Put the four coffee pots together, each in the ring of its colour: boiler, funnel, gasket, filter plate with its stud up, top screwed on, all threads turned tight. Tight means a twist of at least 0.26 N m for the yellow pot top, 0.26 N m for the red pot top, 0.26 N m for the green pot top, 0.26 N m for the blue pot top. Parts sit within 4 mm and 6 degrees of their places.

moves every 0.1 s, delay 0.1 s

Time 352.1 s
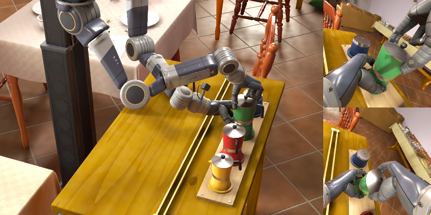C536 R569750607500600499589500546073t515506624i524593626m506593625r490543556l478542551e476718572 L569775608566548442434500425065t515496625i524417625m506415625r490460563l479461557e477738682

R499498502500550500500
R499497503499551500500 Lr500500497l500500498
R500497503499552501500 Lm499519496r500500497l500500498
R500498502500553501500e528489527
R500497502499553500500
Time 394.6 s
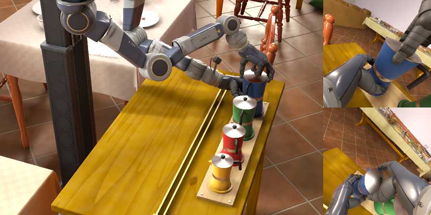C536 R583746642500600501595500470081t516502624i524598625m506598625r490543556l478541551e492714607 L583774644553548430420500440071t515496624i524412626m506410625r490458556l478458551e469741706

R498498501499545500500 Lt501479499i499510500m500510499
R498498501499527500500 Lt499500500i500501500m500501500
R498498500500513501500 Lt500501500i500498500m500498500
Lt500502500i500497500m500497500
Lt500502500i500496500m500496500
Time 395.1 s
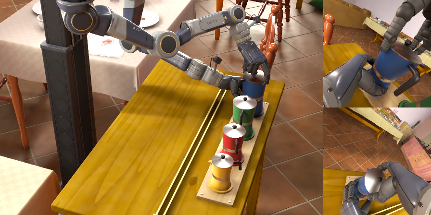C536 R583746643500600500564500423081t516502624i524598625m506598625r490543556l478541551e498702622 L583774645553548430420500439075t514500624i524410626m506409625r490458556l478458551e469741706

Lt500507500i500492500m500492500r500501502l500501501
Lt500508500i500493500m500494500l501503503
Lt501505500i500495500r500501506l501502505
R497496499500495500500 Lt501500500i500498500l500501503
R497494499501487500500 Ll500500502
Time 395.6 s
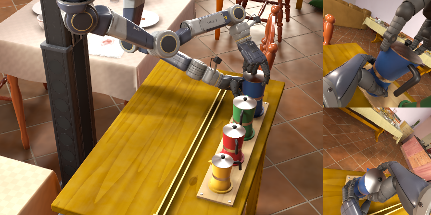C536 R583746643500600500565500424081t516502624i524598625m506598625r490543556l478541551e498701623 L583774645553548430420500439091t515508624i524402626m506401625r490459560l479461555e469741706

R498494498501471500500 Lr500500502l500500502
R499495498501456500500 L498499499r500500502
R498496498501449500500 Lr500500502
R498495498501447499500 Lr500500502l501500502
R498495498501448499500e495506470 Lr500500502
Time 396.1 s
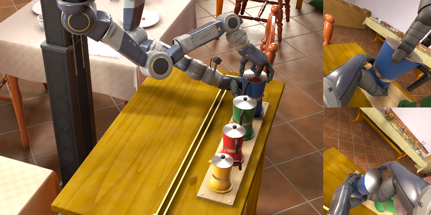C536 R583746642499600500599501483081t516502624i524598625m506598625r490543556l478541551e492713609 L583774644553548430420500439090t515506624i524401626m506401625r490459564l478461557e469741706

R499496499501450499500 Lt500497500i500502500m500503500l501500502
R500496499501451500500 Lt500494500i500504500m500506500
R500496499501451500500 Li500504500
R500494499501455500500 Lt500497500i500504500m500506500
R500495499501461500500 Lt500501500i500504500m500505500
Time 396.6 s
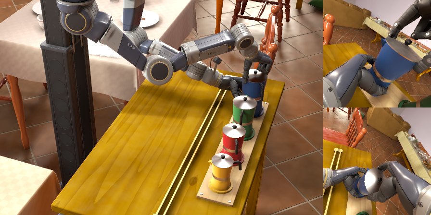C536 R583746641500600500572500569081t516502624i524598625m506598625r490543556l478541551e493711598 L583774644553548430420500439080t515501624i524405626m506406625r490459566l479461559e469741706

R500495500501466500500 Lm500505500
R499495500500474500500 Li500504499m500505500
R498495501500491499500 Li500504499m500505500
R497496501501505499500 Li500505500m500500501
R497496500501513500500e493513491 Li500507500m500499500
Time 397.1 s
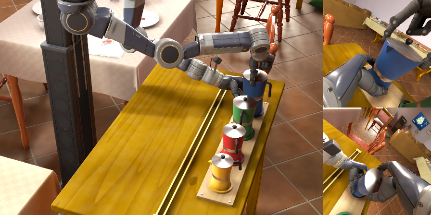C536 R584746641500600500539500592081t516502624i524598625m506598625r490543556l478541551e501698601 L583774645553548430421500439076t515503624i524411625m506412625r490459566l479461559e469741706

R498496499500520500500e489518489 Li500502500
R497497500500533500500e483526489 Lt500487501i499507500m500507499r500500499
R497497501500543500500 Lt501472500i499514500m500514498r500500497l500500498
R497496502500547500500 Lt502458497i498521499m500520497
R497496502500548500500 Li498521498r500500497l501500497
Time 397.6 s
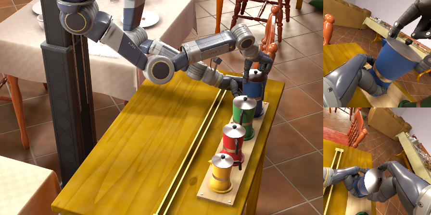C536 R583746641499600500582501557081t516502624i524598625m506598625r490543556l478541551e494710597 L583774644553548430420500439073t515500624i524413625m506413625r490459564l479461558e469741706

R498496502500549500500 Lt502460496i498522498r500500497
R499497502500549500500 Lm499519497l501499498
R499497502500549500500 Lr500500497l500500498
R499496502499549500500
R499496501499549500500 Lr500499497l500500498
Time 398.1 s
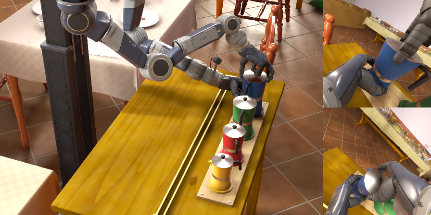C536 R583746642500600501596501471081t516502624i524598625m506598625r490543556l478541551e492713605 L583774644553548430420500439072t515500625i524414625m506413625r490460560l479460555e469741706

R499495501500545500500 Lt502473499i499514499m500513498r500500499
R499495501500530500500 Lt500494501i500503500m500503500r500500501l500500501
R498495501499516500500 Lt500501500i500499500m500499500
Lt500502500i500498500m500497500
R498496499 Lt500503500i500496500m500496500
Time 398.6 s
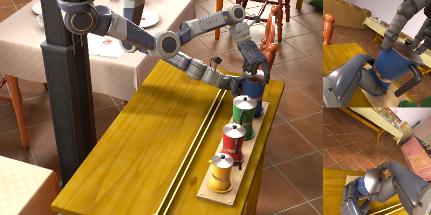C536 R583746643500600500564500423081t516502624i524598625m506598625r490543556l478541551e498702621 L583774645553548430420500439075t515502625i524412625m506412625r490460560l478461555e469741706

Lt500505500i500493500m500493500r500500501
Lt500506500i500489500m500490500r500500502l501500502
Lt500502500i500492500m500493500r500501503
R498497500500492500500 Lt500498500r500501503l500500502
R498497499501474500500 Lr500500502l500500502
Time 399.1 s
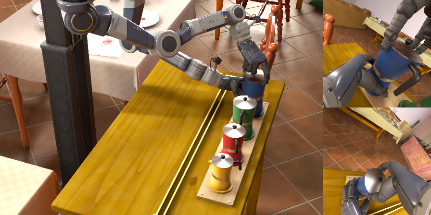C536 R583745643500600500565500424081t516502624i524598625m506598625r490543556l478541551e498701622 L583774644553548430420500439092t515508624i524401625m506401625r490460563l479461557e469741706

R497497497501460500500e488529462 Lr500500502
R497497497501452500500 L499499499500500500500l500500502
R498496498500447500500 Lr500500502
R498496499500447499500
R499496499501449499500 Lt500499500m500501500
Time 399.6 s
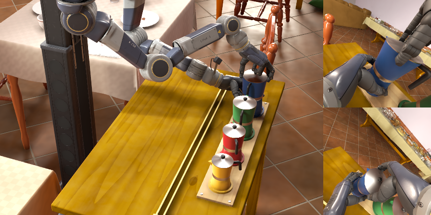C536 R583746642499600500600501496081t516502624i524598625m506598625r490543556l478541551e492713605 L583774644553548430420500439090t515505624i524400625m506401625r490460566l478461559e469741706

R499496499501451500500 Lt500495500i499505500m500505500
R500495498501451500500
R500495499501454500500e518474493 Lt500496500i500504500m500505500
R499495499501461500500e520470498 Lt500501500i500504500m500505500
R499496499501466500500 Li500504500m500505500
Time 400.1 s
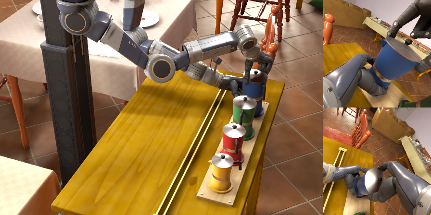C536 R583746641500600499566500575081t516502624i524598625m506598625r490543556l478541551e495709597 L583774644553548430420500439081t515502624i524406626m506407625r490460566l478461559e469741706

R499496500501469500500 Li500504500m500505500
R498495501501481500500 Li500504500m501505500
R498495502501498500500t502547491i498473501m500475498 Li500504500m501505500
R497496501500510500500 Li500504500m501500500
R497496499500515500500 Li500504500m500499500
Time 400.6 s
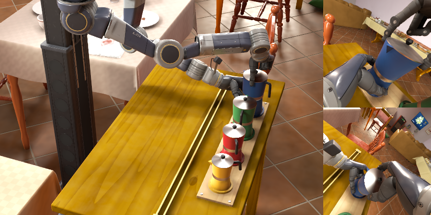C536 R584746641499600500540500592081t516502624i524598625m506598626r490543556l478541551e501698600 L583774645553548430421500439077t515504624i524412625m507412625r490460566l478461559e469741706

R498497500500525500500 Lt500496501i500501500m499502500
R498497500500537500500 Lt500481502i499507500m499510499r500499498l501500499
R497497501500544500500 Lt501466499i499515499m499517497r500500497l501500497
R497497502500546500500 Lt502459497i499519498m500520496
R497497502500547500500 Li499519499r500500497
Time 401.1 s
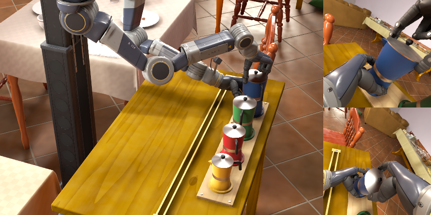C536 R583746641499600500585501552081t515502624i524598625m506598625r490543556l478541551e493710595 L583774644553548430420500440073t515501625i523413625m506413625r490460564l479461558e469741706

R498497502500548500500 Lm500520496r500500497l501500498
R499497502499549500500 Ll501499498
R499497503499549500500 Li498519498r500500497l500500498
R499496502499549500500 Ll500500498
R499496502500549501500e518469539
